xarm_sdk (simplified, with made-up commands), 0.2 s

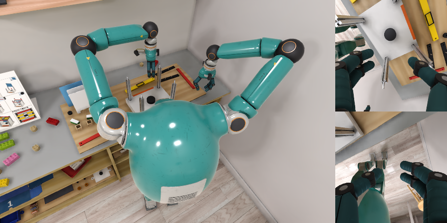R 299 -242 254, 0 1 -100, -6 -100 -1, 31, tips 0 -25 145, 12 23 147, -12 23 147. L 415 32 308, 0 -3 -100, 99 -14 0, 59, tips 0 38 146, 12 -38 147, -12 -37 147. Base. Camera -383 159 1001, 58 -18 -79, -20 -98 8
right.set_servo_cartesian([299.3, -241.5, 253.8, -179.5, 0.1, -3.5])
right.set_gripper_position(208)
right.move_thumb(0.0, -24.5, 145.2)
right.move_index(11.5, 23.4, 146.6)
right.move_middle(-11.5, 23.4, 146.6)
left.set_servo_cartesian([415.1, 32.5, 308.5, -180.0, 1.6, 82.2])
left.set_gripper_position(396)
left.move_thumb(0.0, 38.5, 145.5)
left.move_index(11.5, -37.7, 146.8)
left.move_middle(-11.5, -37.2, 146.7)
base.move(0.0, 0.0, 0.0)

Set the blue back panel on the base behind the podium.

right.set_servo_cartesian([299.2, -241.5, 253.8, -179.6, 0.1, -3.5])
right.set_gripper_position(206)
right.move_thumb(0.0, -23.8, 145.2)
right.move_index(11.5, 22.8, 146.3)
right.move_middle(-11.5, 22.9, 145.9)
left.set_servo_cartesian([416.4, 38.0, 309.9, -180.0, 1.6, 81.2])
left.set_gripper_position(381)
left.move_thumb(0.0, 34.1, 145.5)
left.move_index(11.5, -33.3, 146.8)
left.move_middle(-11.5, -33.4, 146.7)
base.move(-0.1, 0.1, 0.0)
